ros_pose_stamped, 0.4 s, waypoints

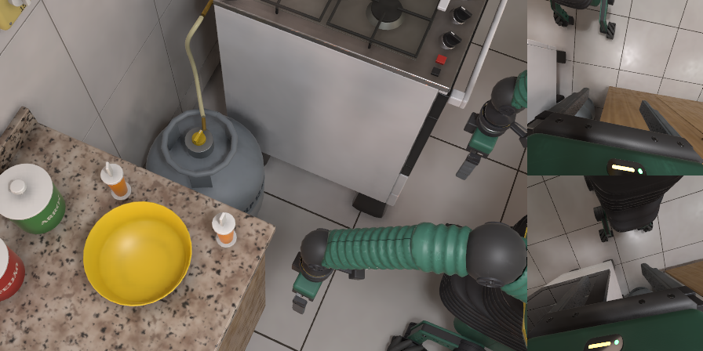R 360 -124 760, 0 0 -100, 0 100 0, 110. L 552 315 731, 0 0 -100, 0 100 0, 110. Base. Camera 481 656 2121, 19 -34 -92, -88 -47 -1
right_pose: {position: {x: 0.3598, y: -0.1244, z: 0.7600}, orientation: {x: 0.000, y: -1.000, z: 0.001, w: 0.000}}
right_gripper: {position: 0.1100}
left_pose: {position: {x: 0.5524, y: 0.3152, z: 0.7309}, orientation: {x: 0.000, y: -1.000, z: 0.000, w: 0.001}}
left_gripper: {position: 0.1100}
base: {forward: 0.0000, left: 0.0000, turn_left: 0.000}

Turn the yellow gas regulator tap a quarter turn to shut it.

right_pose: {position: {x: 0.3522, y: -0.1509, z: 0.7596}, orientation: {x: 0.000, y: -1.000, z: 0.001, w: 0.000}}
left_pose: {position: {x: 0.5373, y: 0.3095, z: 0.7101}, orientation: {x: -0.035, y: -0.999, z: 0.001, w: 0.001}}
left_gripper: {position: 0.0795}
